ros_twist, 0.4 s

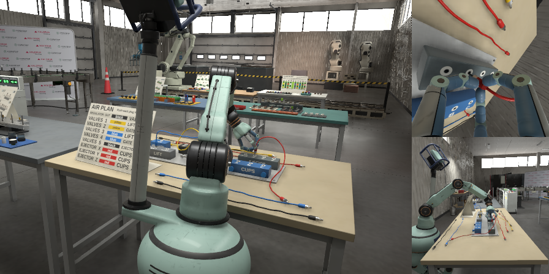R 571 9 88, 11 -65 -75, -4 -76 65, 10, tips 0 -12 131, 13 5 133, -12 7 132. Base. Camera -809 -337 510, 88 40 -25, 42 -91 3

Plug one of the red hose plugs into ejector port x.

twist: {linear: {x: 0.001, y: -0.004, z: -0.008}, angular: {x: 0.01, y: -0.16, z: 0.03}}
gripper: {position: 0.000}
thumb: {thumb_x: 0.000, thumb_y: 0.000, thumb_z: 0.000}
index: {index_x: 0.000, index_y: 0.000, index_z: 0.000}
middle: {middle_x: 0.000, middle_y: 0.000, middle_z: 0.000}
cmd_vel: {linear: {x: 0.000, y: 0.000}, angular: {z: 0.000}}
